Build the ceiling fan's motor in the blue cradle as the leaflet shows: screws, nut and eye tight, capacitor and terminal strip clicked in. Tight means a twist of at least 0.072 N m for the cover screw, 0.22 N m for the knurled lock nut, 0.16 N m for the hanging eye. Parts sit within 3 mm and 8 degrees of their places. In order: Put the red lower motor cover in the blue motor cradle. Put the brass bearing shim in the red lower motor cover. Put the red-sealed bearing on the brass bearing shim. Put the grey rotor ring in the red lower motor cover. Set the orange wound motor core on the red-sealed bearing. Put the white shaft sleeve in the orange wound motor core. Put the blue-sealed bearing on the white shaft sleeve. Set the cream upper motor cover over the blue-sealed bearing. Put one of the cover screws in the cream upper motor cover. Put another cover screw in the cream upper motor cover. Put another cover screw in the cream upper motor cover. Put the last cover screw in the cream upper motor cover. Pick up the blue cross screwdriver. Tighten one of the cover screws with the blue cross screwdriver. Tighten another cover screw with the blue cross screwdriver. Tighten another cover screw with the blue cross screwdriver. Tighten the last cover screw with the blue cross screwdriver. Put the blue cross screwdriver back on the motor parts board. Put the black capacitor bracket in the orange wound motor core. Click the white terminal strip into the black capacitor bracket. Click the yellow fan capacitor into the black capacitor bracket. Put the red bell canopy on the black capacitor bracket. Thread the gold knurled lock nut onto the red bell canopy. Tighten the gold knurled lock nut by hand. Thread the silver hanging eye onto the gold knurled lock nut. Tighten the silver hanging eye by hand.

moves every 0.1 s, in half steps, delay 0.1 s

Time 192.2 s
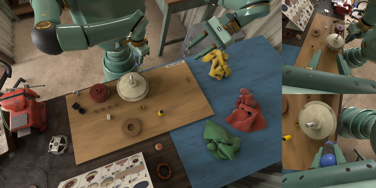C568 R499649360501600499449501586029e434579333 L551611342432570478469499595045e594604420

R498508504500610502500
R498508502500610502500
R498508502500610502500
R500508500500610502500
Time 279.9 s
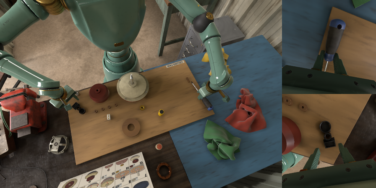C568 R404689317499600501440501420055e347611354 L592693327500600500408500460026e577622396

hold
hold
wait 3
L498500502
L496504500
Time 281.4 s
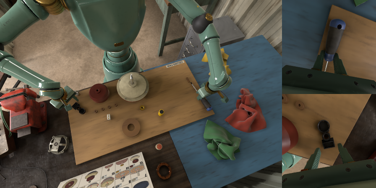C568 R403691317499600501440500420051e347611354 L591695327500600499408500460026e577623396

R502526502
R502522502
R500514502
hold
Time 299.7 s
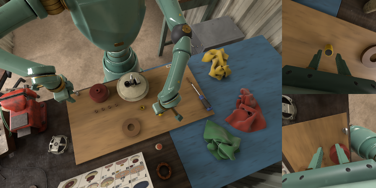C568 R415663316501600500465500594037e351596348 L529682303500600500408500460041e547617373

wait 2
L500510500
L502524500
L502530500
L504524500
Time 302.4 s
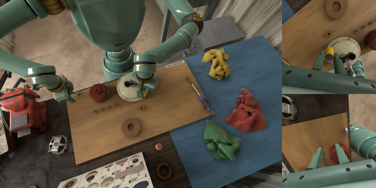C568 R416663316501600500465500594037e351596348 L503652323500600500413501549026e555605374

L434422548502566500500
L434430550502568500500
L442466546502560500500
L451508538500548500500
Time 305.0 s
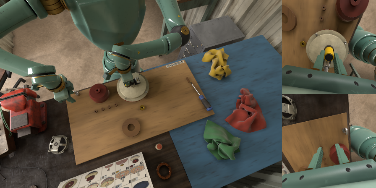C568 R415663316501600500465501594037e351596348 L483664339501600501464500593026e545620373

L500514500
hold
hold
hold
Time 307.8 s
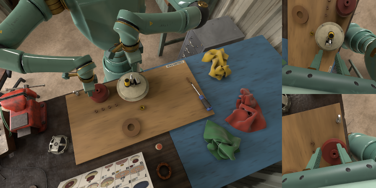C568 R433673330475596490465500594045e379596330 L495633343501600500464500593036e557595375

R516530513498500506500 L599536535e580536563
R504518506 L597538535e574538568
L597540537e569538574
L597540537e563538580
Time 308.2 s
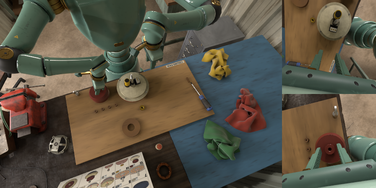C568 R438679334468594488465499594045e391599327 L518641351500600500464500593036e578604392

L597538535e557536584
L599538535e549534586
L597538535
L599538537
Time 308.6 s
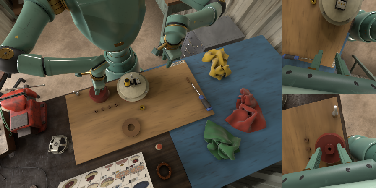C568 R438679334468594488465500594045e390599327 L536648357500600500465500593036e587610405

L595536535
L587532531
L573526526
L551518518
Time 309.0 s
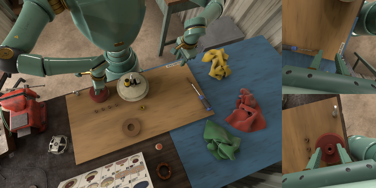C568 R438679333468594488465500594045e390599327 L557656364500600501465499594036e594614427

L528510511
L512504506
hold
hold
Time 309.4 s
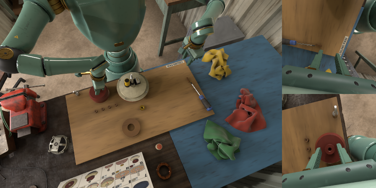C568 R438679333468594488465500594045e390599327 L563658366500600501465499593036e595614430

hold
hold
R500514500
R500526502
R498522502
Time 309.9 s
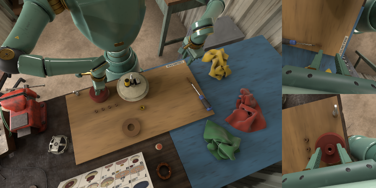C568 R438681333468594488465500594045e391599327 L563658366500600501464499593036e595614430

L500498500
hold
hold
R500498500500500500460
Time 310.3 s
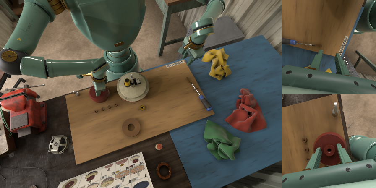C568 R438683334468594488465500594045e391601327 L563658366500600501464499593036e595614430

R500500500500500500460
R500500500500500500469
hold
R500496502
R500478502
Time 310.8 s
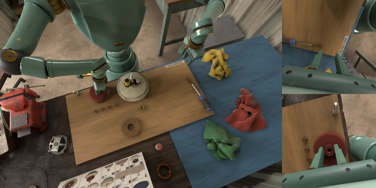C568 R438683333468594488465499594030e391601327 L563658366500600501464499593036e595614430

R500456500
R500428500
R500408500
R500396502
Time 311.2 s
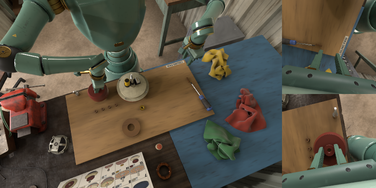C568 R438674333468594488465500594030e390595327 L563658366500600501464499593036e595614430

R500392502
R508394504
R522398505
R546410508e540438511
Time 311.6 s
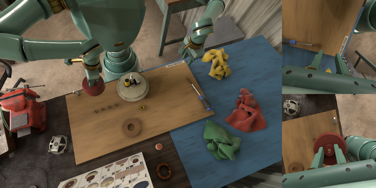C568 R439652333469594488465500594030e388578330 L563658366500600501464499593036e595614430

R570426512
R591448515
R599464515
R603472517
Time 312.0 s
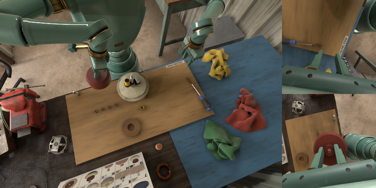C568 R453636335468594489465499594030e401567332 L563658366500600501464499593036e595614430

R603474517
R603474517498500498500
R599478517
R582498513
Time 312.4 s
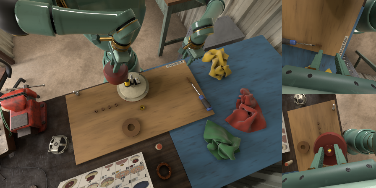C568 R477630339468594489465499594030e427562337 L563658366500600501464499593036e595614430

R562522510
R532540505e532538495
R510548502
R500550500
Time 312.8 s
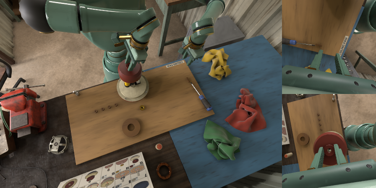C568 R488634341468594488465500594030e436566339 L563658366500600501464499593036e595614430

R498548500
R500544500
R500538500
R498522500
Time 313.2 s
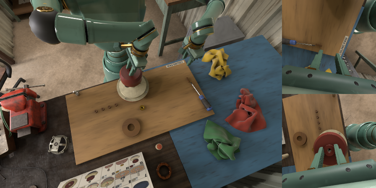C568 R488644340468594488465500594030e437573336 L563658366500600501464499593036e595614430

hold
R498500502
hold
hold
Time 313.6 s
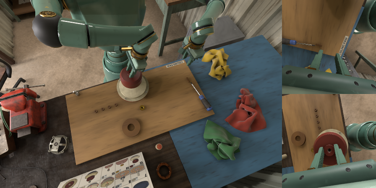C568 R488647340468594488465500594030e437575335 L563658366500600501464499593036e595614430

R500498500
hold
R502500498502500500500
R504504498
R502508498
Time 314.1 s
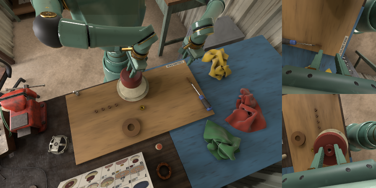C568 R488648340468594489465499594030e437575335 L563658366500600501464499593036e595614430

R500514500
R500520502
R500524502
R500528500
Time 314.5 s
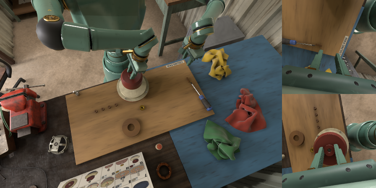C568 R489651340468594489465499594030e438578335 L563658366500600501464499593036e595614430

R498528500
R498522500
R500514502
R500506502
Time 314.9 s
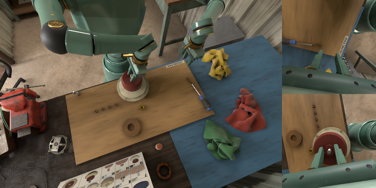C568 R488657340468594489465499594030e438582334 L563658366500600501464499593036e595614430

hold
hold
R500498500
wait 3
R500500502500500500515
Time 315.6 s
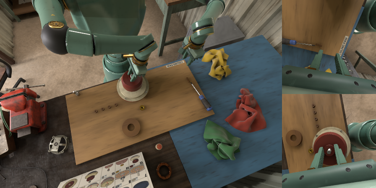C568 R489657340468594489465499594030e439582334 L563658366500600501464499593036e595614430

R500500502500500500510
hold
hold
R502490502
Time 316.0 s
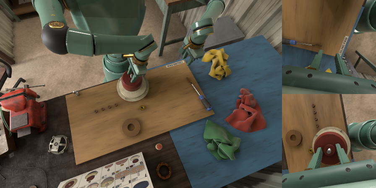C568 R489657340468594489465499594040e439582334 L563658366500600501464499593036e595614430

R508470504
R514444506
R512416506
R510398500500498500500
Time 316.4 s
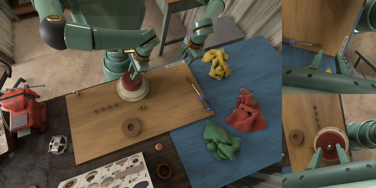C568 R491649341468594489465499594040e439578336 L563658366500600501464499593036e595614430

R508398486502494500500
R511416472506480498500
R518452455514448492500
R524486443520422487500 L494498498498500504506
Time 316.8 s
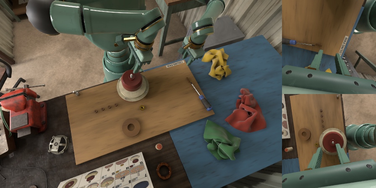C568 R493630337472595489455497589040e438567339 L563658366500600501464499593036e595614430

R526508429522412485500 L482496491496502514500
R528520427521410483504 L465494483493504526516
R528528433521410483500 L449490476487506542500
R526538439520416485500 L435486470486508555514
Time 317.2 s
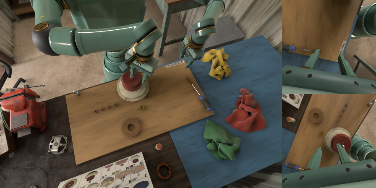C568 R499631322489599492410494544044e433581332 L558657364487599497466498594054e595615430

R522550449516430487497 L429482466484510561500
R517564459512450490500 L429480464482510561513
R509580474506476494500 L429478466482508563500
R504590486 L429476466482508563514
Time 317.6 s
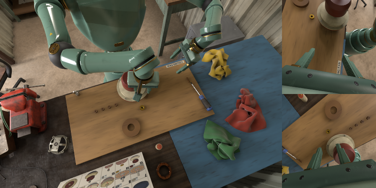C568 R502643312499600501400499501041e435598331 L543654357446584490475496597081e593621431

R502594494 L429474466482508563500
R500596498 L431474468482508563513
R500594500 L435474470484508561500
R500594502 L441480474486508553500
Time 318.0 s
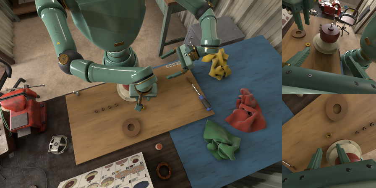C568 R502663311499600501400499500041e435612333 L529648350415550486482497598108e588632429

R500594502 L447492482491504532500
R498592502 L460500489496500514500
R498588502 L480500497498500504500
R498578502 L494500500
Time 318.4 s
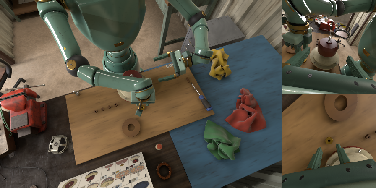C568 R502683312499600501400499500041e436623337 L519647346406531486485499599108e581641425

R500560502
R500536500
hold
R500502500
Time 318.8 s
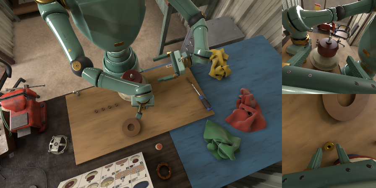C568 R502694312499600501400499500041e437629340 L519647346406531487486499599108e581642425

hold
hold
R500512502498498498500
R498522502
R498518500
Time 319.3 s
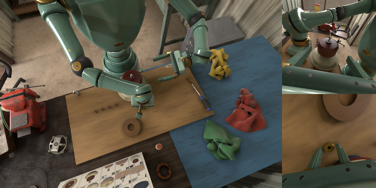C568 R502696312499600500400499499041e437629340 L519647346406531487486499599108e581642425

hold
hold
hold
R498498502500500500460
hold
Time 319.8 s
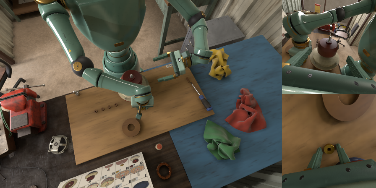C568 R502697312500600500400500499041e437631341 L519647346406531487486499599108e581642425

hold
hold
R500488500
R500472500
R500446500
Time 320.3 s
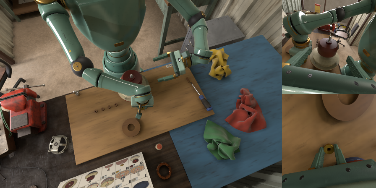C568 R502697312499600500400499499029e437630341 L519647346406531487486499599108e581642425

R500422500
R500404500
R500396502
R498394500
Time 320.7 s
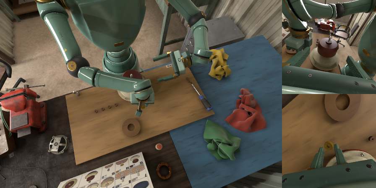C568 R502682311500600499400500499021e435625337 L519647346406531487486499599108e581642425

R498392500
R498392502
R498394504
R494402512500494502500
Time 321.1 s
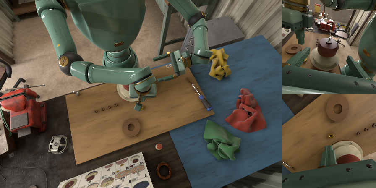C568 R502660311500600500400500499000e434613333 L519647346406531487486499599108e581642425

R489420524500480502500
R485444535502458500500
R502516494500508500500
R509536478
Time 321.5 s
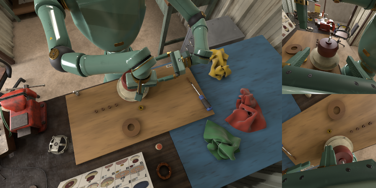C568 R501643316501600500401500484000e432603330 L519647346406531487486499599108e581642425

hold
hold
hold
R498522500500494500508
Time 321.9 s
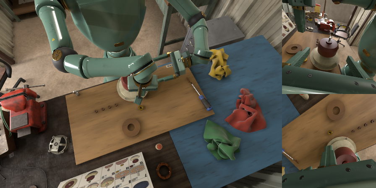C568 R502647313500600499400500496000e434605331 L519647346406531487486499599108e581642425

R498548498500488500517
R498576498500482500500
R496594498500478500512
R496606498500474500500
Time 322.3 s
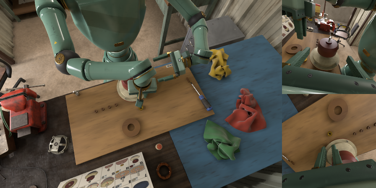C568 R501657312500600499401500489017e433612332 L519647346406531487486499599108e581642425

R496608496500474500511
R498608496500474500500
R498604498500476500500
R498584498500482498500
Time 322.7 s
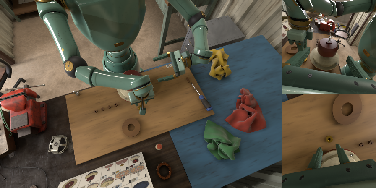C568 R500682312499600501405499468040e434628338 L519647346406531487486499599108e581642425

R498560498
R498532500
R500510502498500500505
hold
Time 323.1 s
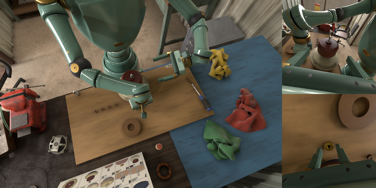C568 R500693312499600501407500462043e435632340 L519647346406531487486499599108e581642425

R500498500500500500497
hold
hold
hold
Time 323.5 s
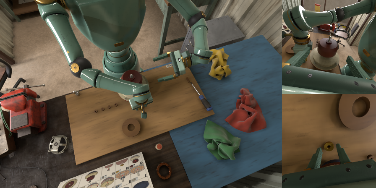C568 R500693312499600500407499462042e435632340 L519647346406531487486499599108e581642425

R500512502
R500526500498498500500
R500522500
hold
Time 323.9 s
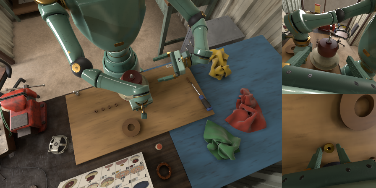C568 R500697312499600500408499461042e435633341 L519647346406531487486499599108e581642425

hold
hold
R500498502500502498460
R500498502500502498460
R500498500500500500471
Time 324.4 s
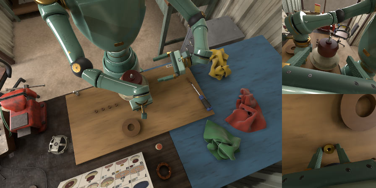C568 R500697312499600500408499462028e435633341 L519647346406531487486499599108e581642425

hold
R500488502
R498468502
R498440500
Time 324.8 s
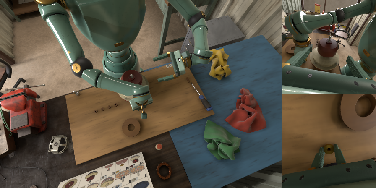C568 R500696312499600500408499462028e435633341 L519647346406531487486499599108e581642425

R498412500
R500394500
R500386502
R498386502
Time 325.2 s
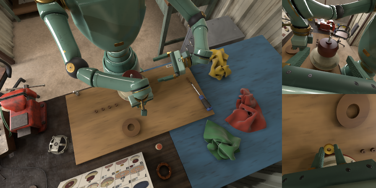C568 R500680311500600499407500462028e433627337 L519647346406531487486499599108e581642425

R498386500
R496384504
R494386512
R491406524500484500500
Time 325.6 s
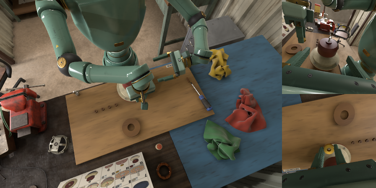C568 R500656311500600499407500462028e432613332 L519647346406531487486499599108e581642425

R487438538500454502500
R482468549502428502500
R480490555502412502500
R478504561500406500500e478518495
